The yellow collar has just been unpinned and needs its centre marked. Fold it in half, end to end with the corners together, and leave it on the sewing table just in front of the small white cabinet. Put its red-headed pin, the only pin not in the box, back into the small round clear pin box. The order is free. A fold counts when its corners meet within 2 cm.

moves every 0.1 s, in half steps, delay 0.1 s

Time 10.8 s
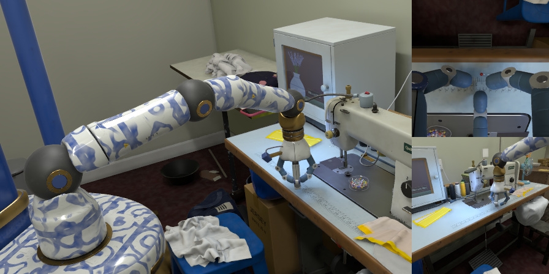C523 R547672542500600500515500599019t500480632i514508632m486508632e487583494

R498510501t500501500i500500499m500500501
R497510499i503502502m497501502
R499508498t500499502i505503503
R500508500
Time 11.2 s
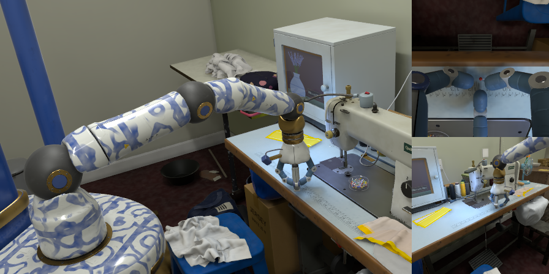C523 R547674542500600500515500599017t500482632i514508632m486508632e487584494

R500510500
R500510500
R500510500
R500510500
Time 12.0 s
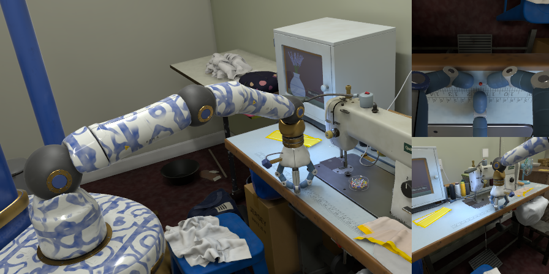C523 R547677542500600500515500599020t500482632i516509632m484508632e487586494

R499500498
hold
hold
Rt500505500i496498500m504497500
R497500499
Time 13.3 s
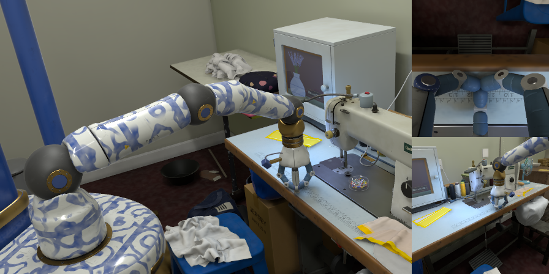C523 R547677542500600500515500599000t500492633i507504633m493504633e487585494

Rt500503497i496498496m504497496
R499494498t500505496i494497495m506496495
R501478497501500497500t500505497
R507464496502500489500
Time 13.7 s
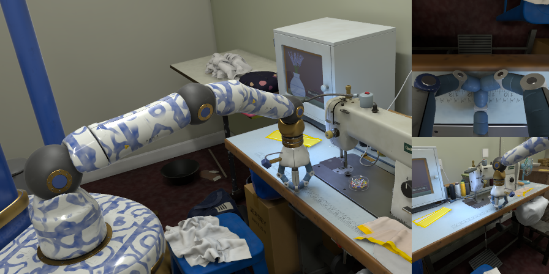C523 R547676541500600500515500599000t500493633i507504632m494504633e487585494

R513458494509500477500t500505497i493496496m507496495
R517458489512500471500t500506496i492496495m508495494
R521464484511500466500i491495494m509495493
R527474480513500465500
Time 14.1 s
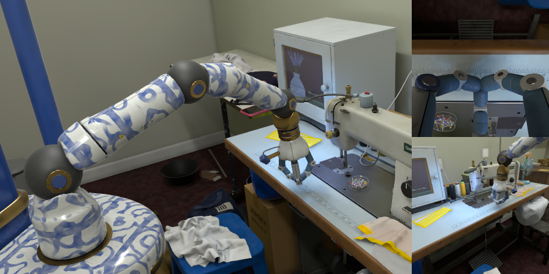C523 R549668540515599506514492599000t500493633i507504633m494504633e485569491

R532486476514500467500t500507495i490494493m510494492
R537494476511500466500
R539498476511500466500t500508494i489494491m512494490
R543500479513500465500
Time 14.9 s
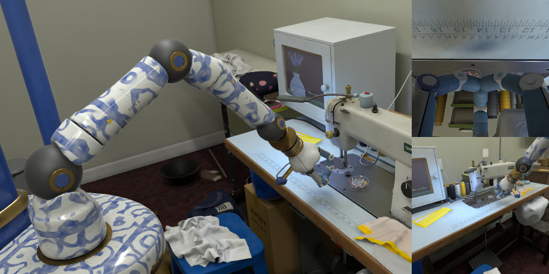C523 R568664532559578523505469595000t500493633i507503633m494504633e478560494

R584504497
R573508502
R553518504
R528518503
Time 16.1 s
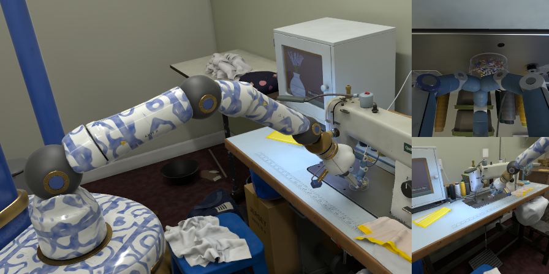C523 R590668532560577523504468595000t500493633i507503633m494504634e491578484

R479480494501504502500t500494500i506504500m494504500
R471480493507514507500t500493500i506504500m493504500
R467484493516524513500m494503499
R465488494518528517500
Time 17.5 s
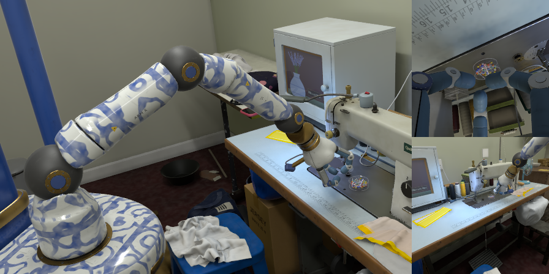C523 R575662528552583520542454578016t500484633i514508633m486508633e484562485

Re499502498
Re498506497
R500498500e495508496
Re495508496
Re495510496
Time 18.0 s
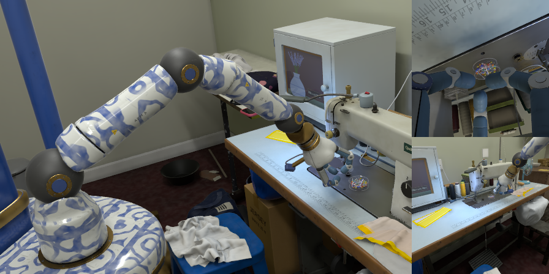C523 R575662529552583520542454578016t500484633i514508633m486508633e484563485

R500498500e494512494
Re493514493
Re492516491
Re492518491
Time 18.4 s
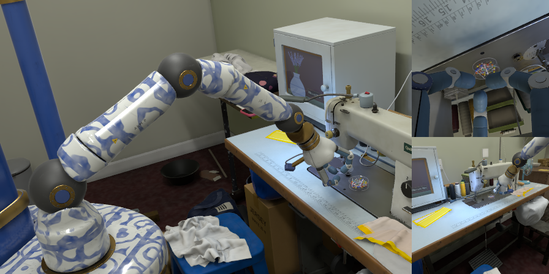C523 R575662529552583520542454578016t500484633i514508633m486508633e482565484

Re492520491
Re492520491
Re492522491
Re490524492
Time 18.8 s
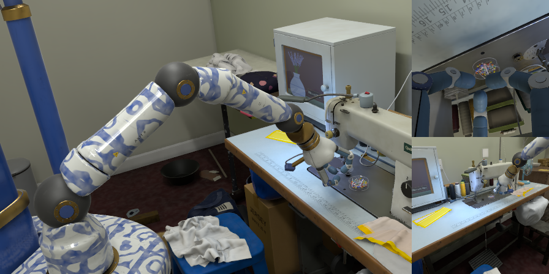C523 R575662529552583520542454578016t500484633i514508633m486508633e480570482

Re490526492
Re490526492
Re493526493
Re493526493
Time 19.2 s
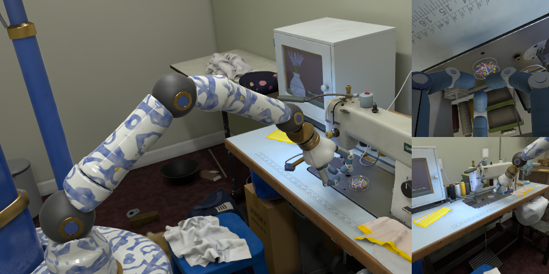C523 R575662529552583520542454578016t500484633i514508633m486508633e478575480

Re494526494
Re494524494
Re495522496
R500500500e496520498
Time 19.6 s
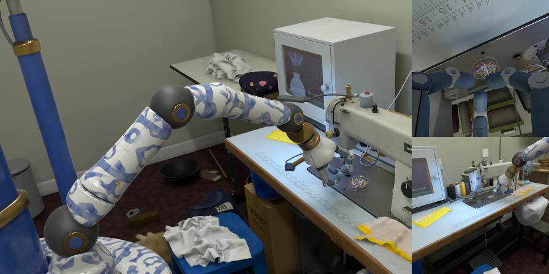C523 R575662529552583520542454578016t500484633i514508633m486508633e476580478

Re496518498
R500500500
R500502500e499510498
Re499510498
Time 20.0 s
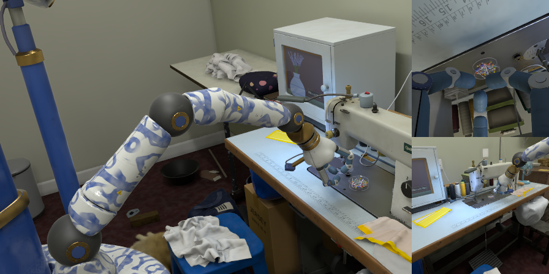C523 R575662529552583520542454578016t500484633i514508633m486508633e475584478

hold
hold
hold
R479498512511510505500
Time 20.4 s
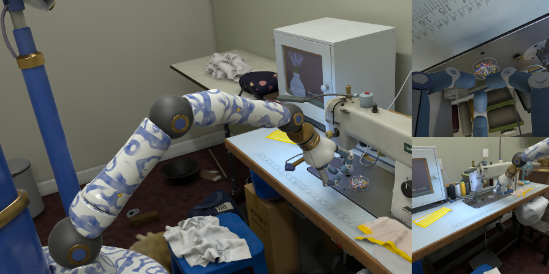C523 R575662529552583520542454578016t500484633i514508633m486508633e475585477

R459494525521518510500t500494500i505503500m495503500
R451490530527522511500t500488500i510506500m490506500
R453492531527524511500t500484500i514508501m486508501
R456492531527526511500t500485505i516509508m484509508
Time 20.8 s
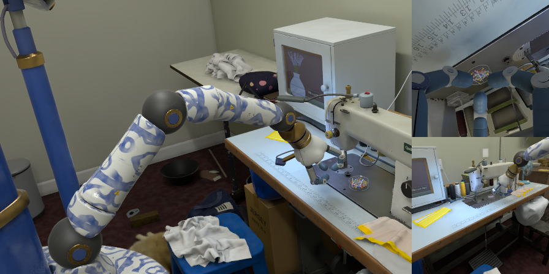C523 R567661533550583525553448566026t500479633i518510633m482510633e471581477

R458494535527526511500t500485512i514508512m484509514
R462494540527528511500t500484512i512507510m485509512
R464492543527528511500t500483507i516509506m485509506
R465492545527528511500t500484503i517510503m485509502
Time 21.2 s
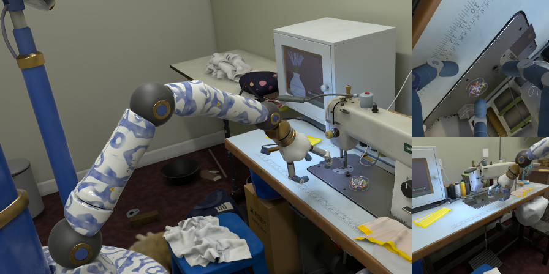C523 R559659540549582531568442546064t500461642i534520642m464520643e465577479

R467492544525528510500t500483500i519511501m484509500
R466492546525526510500t500480500i517510500m484509500
R466494546525524510500t500478500i516509500m484509500
R468492545525522510500t500481500i514508500m485509500
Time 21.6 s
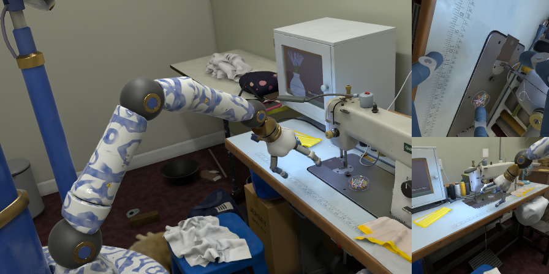C523 R550657551550579537581443514114t500436647i557533647m444532647e460575484

R468492545525520510500t500491500
R469492544527520508500t500496500
R469494547527520508500
R472494548527518511500
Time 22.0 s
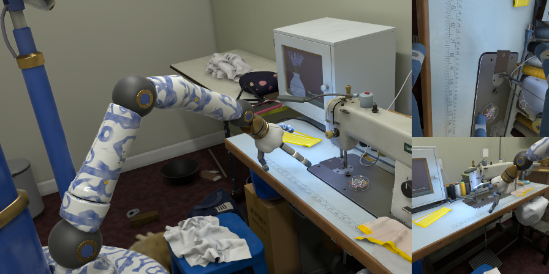C523 R543656561551574544585449489142t500419647i571541647m428541647e455574487

R477494549527516511500
R479494552528516510500
R480494557532516508500
R483494557533516507500
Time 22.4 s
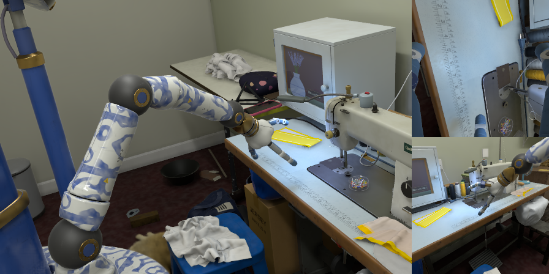C523 R537654573551569552586461467142t500417647i571541647m428541647e453574491

R487496557533514507500
R489496560533512507500
R494494559533512507500
R498496559533512507500
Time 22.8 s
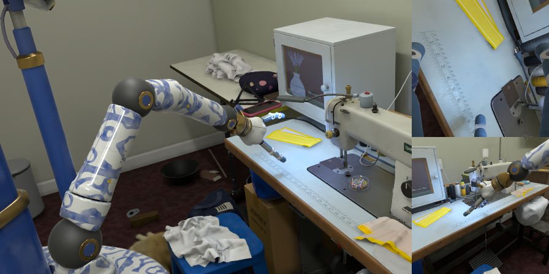C523 R534653584553559560584474451142t500417647i571541647m428541647e454577494

R504496560535510506500
R506498560534506504500
R511498564532504501500
R520500571527500494500
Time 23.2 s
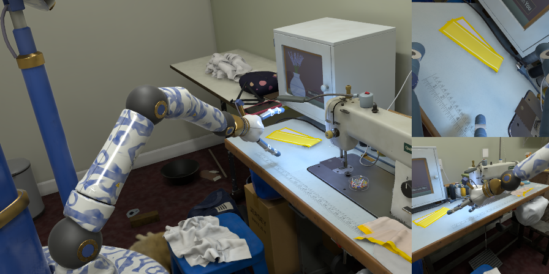C523 R534652600556544570579495440142t500417647i571541647m428541647e461584497

R529500577522496486500
R536500577519496485500
R538502576519496485500
R539502570518498483500
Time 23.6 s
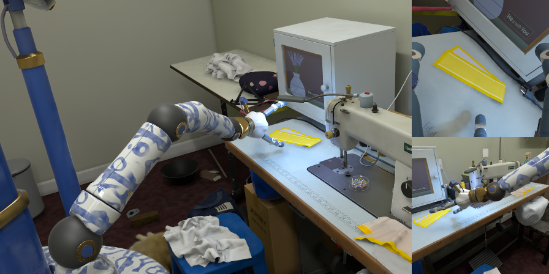C523 R540651617558528577580501440142t500417647i571541647m429541647e469600504

R535502561516498485500
R527500552513498487500
R523500538511498491500
R512502521507498493500
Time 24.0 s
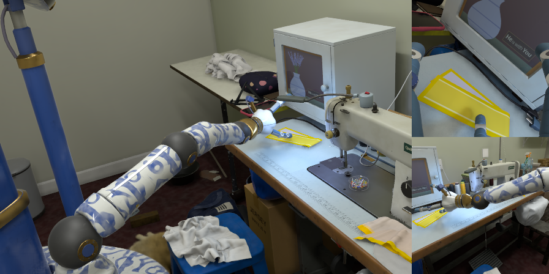C523 R548651631559513580580501440142t500417647i571541647m429541647e471624513

R503500505502500496500
R498498501
hold
hold
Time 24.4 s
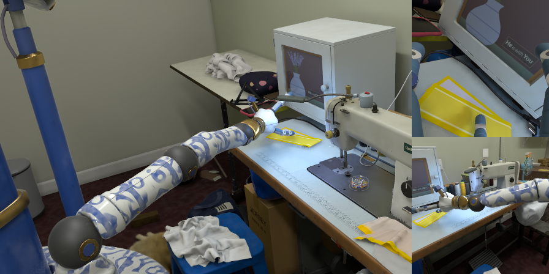C523 R550651633559509580581501441142t500417647i571541647m429541647e469632515

hold
R500504500
R500508500
R500510500
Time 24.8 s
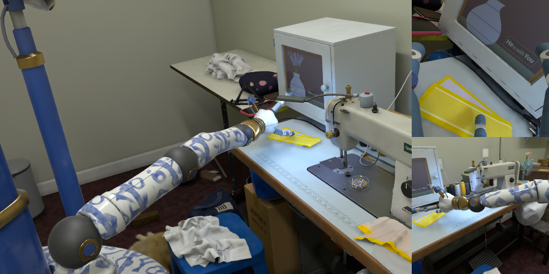C523 R550652633559509580581500441142t500417647i571541647m429541647e469633516

R500510500
R500510500
R500510500
R500510500
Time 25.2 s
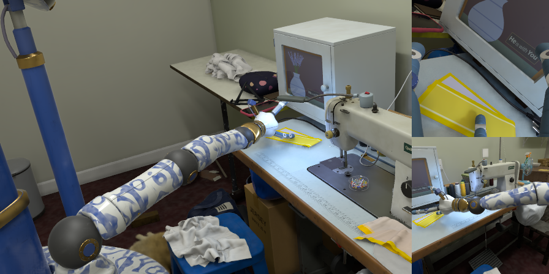C523 R550654634559509580581500441142t500417647i571541647m429541647e469635516

R500510500
R500508500
R499508498
R499510498
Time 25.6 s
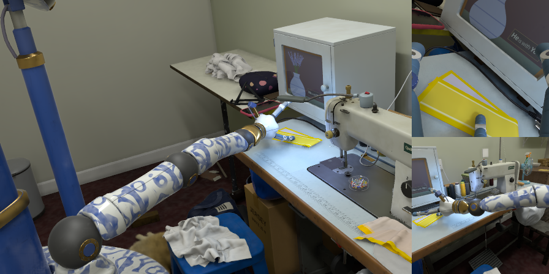C523 R550656634559509580581500441142t500417647i571541647m429541647e469637516

R500510500m499499499
R500498500
Rm496500498
Rm495501498
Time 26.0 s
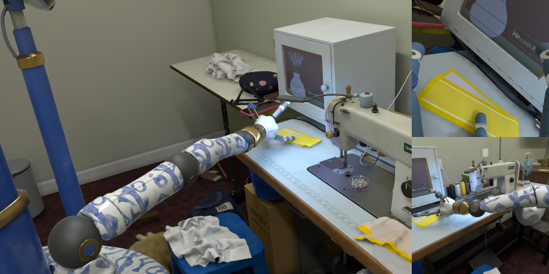C523 R550657633559509580581500441142t500417647i571541647m432540648e469637516

Rm496501498
hold
Rm496501498
Rm496501498
R500502500m495501498
R500504500
R497502495497500502500
R494502487493500504500
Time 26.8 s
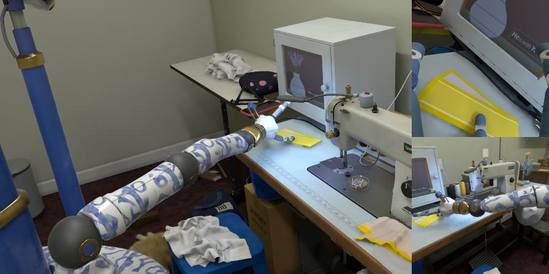C523 R550657633559509580581500441142t500418647i571541647m430540647e469637516

R493500478491502508500m493502498
R490500471486502512500
R490500466483502514500m493502497
R488502464483502514500
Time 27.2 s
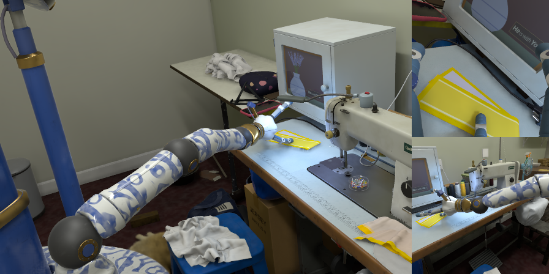C523 R548657629559517579580500440142t500418647i571541647m431541647e471624512

R487502466483502514500m492501497
R488502464484502515500m491502497
R488502464484502515500m491502496
R487502466483502514500m491502496
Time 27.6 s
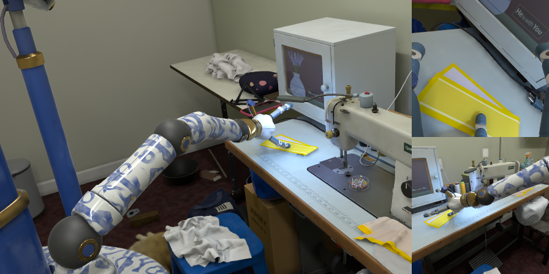C523 R545657621557533575580500439142t500418647i571541647m431541648e468609510

R487504466483502514500m490502495
R488504467484502515500
R488504467486502514500
R487504470486502512500m490501496
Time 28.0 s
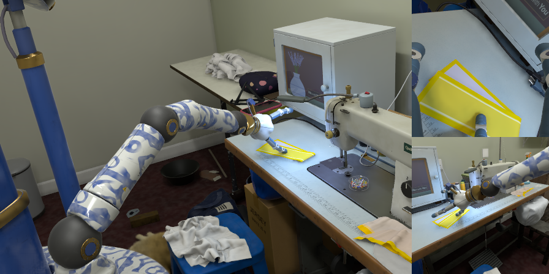C523 R542658613554547570579500439142t500418647i571541647m430541647e461600510

R492504477488502510500
R496504486493502507500
hold
R499504498
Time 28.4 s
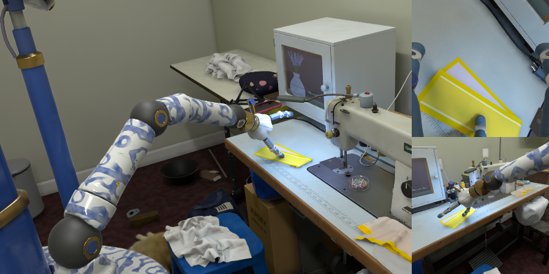C523 R541659607551557564578500438142t500418647i571541647m428541646e457596511

hold
hold
Rt500497497i500500499m502499500
Rt500503501i495497502m510494504
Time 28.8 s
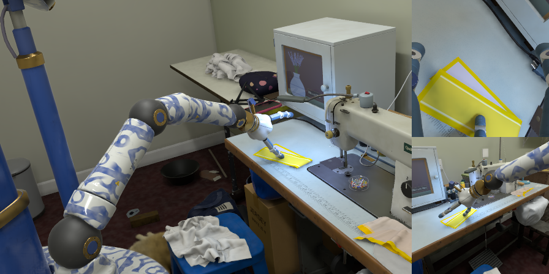C523 R541659607552557564578500437142t500417647i571541647m428541646e456596511

Rt500505502i494497502m514492505
Rt500508503i493496502m514491504
R499498503500500500500t500505501m515491503
Ri496498500m515491502
